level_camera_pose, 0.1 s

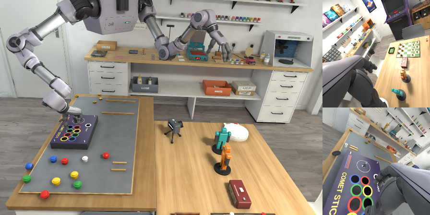R -432 727 1067, 1 100 0, 44 0 90, 56, tips 15 7 124, 23 76 125, 5 80 125, -11 40 66, -27 38 59. L 330 361 1266, 0 100 0, -75 0 66, 96, tips 15 12 123, 26 -105 124, 5 -106 125, -16 -106 122, -40 -102 103. Base. Camera 1723, 3 48 87, 100 -7 0
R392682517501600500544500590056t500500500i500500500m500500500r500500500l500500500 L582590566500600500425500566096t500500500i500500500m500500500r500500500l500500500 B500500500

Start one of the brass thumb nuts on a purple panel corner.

R392681517500600499548500588042t500511500i500496500m500495500
